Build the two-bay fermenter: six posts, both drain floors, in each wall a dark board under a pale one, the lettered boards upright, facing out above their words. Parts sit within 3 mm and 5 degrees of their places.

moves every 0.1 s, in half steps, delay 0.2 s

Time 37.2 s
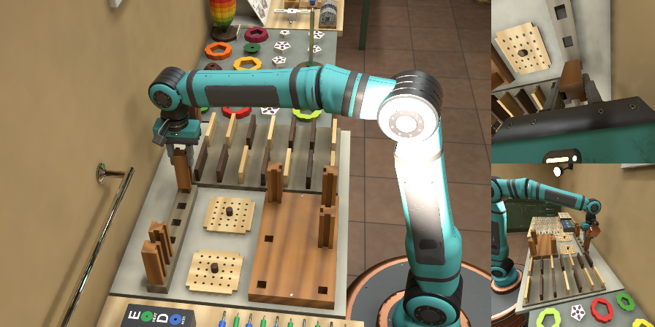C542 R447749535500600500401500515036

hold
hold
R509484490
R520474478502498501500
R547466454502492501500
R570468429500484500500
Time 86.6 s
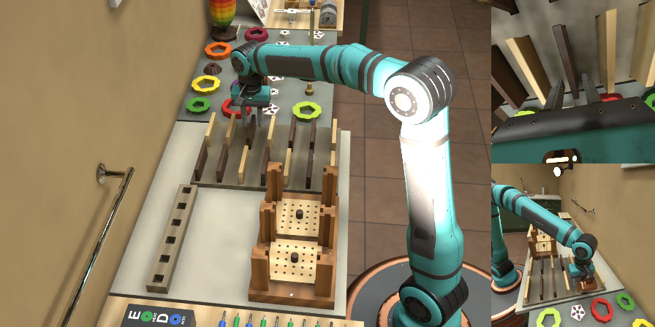C542 R492771601500600500401500514034

hold
hold
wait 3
R501482498
R501460498
R502422494
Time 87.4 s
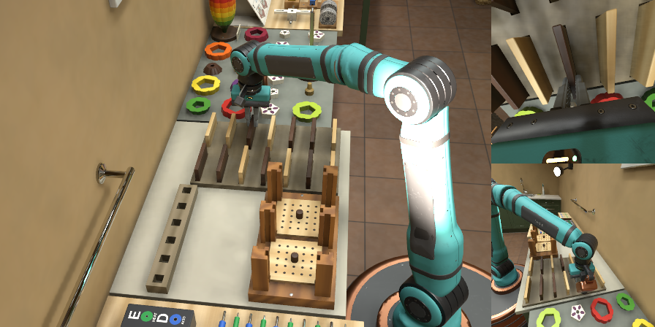C542 R492771601500600500401500514011

R504394485
R507376458499496502500
R510378428500490500500
R513396396500478500500
R513416377500468500500
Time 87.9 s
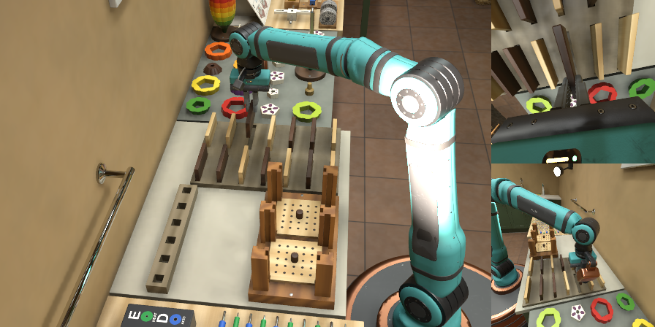C542 R492753598500600500401500514011

R514440365498458499500
R515454361498452499500
R516468358498448499500
R517474356498448501500
R517482356498446501500
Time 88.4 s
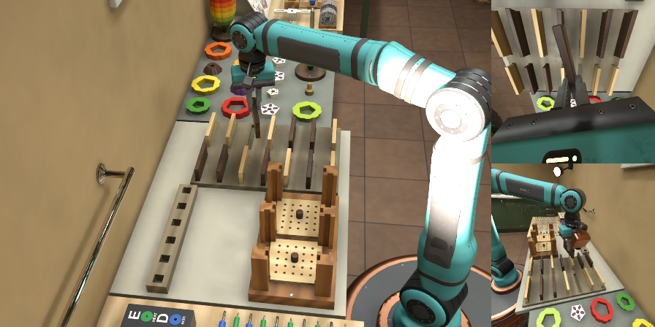C542 R495735570500600501401500486011

R517488356498446499500
R515492353500446500500
R515496353498446499500
R517498354498446501500
R517500354498446501500
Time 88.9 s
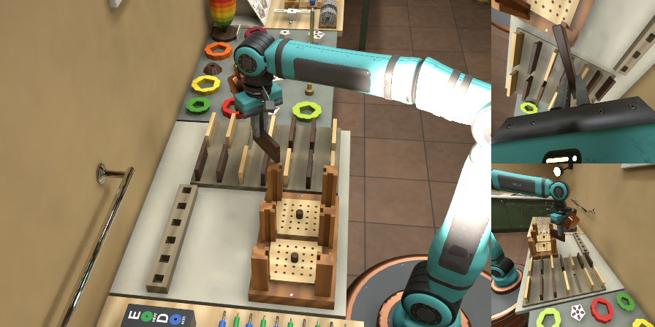C542 R498731536500600501416501445011

R515498353498446501500
R515500353498448499500
R515500353498448499500
R515502353498448499500
R516500351498452499500
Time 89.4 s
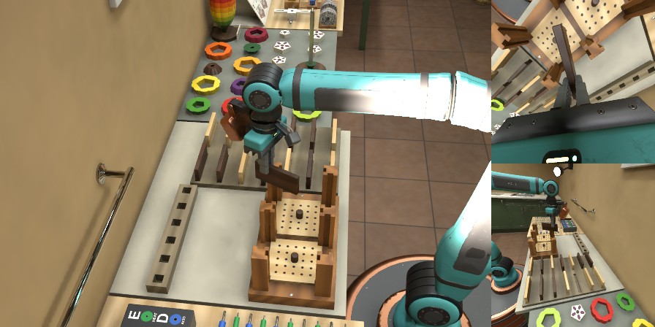C542 R502730501500600501448501415011

R516502351496460499500
R514504357496470499500
R513506371496480499500
R511506402
R506506436498496501500
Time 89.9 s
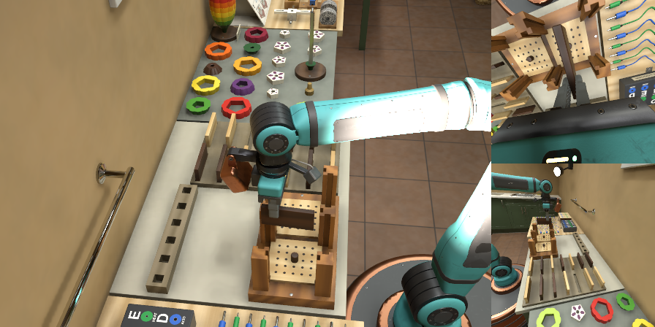C542 R505731466500600501481501402011

R504506468
R501508488
hold
hold
hold
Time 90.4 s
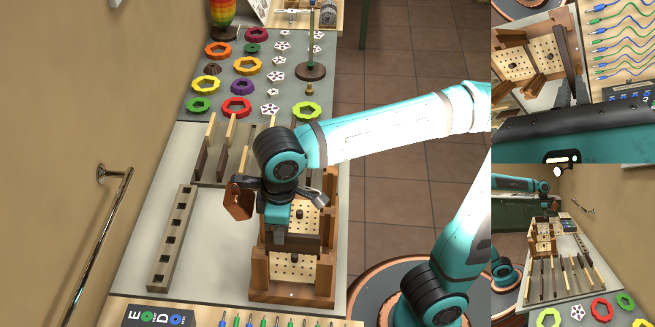C542 R507733452500600500486500401011

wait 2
R502504501
R502508501501500498500
R502512501
R502514501
R502518501
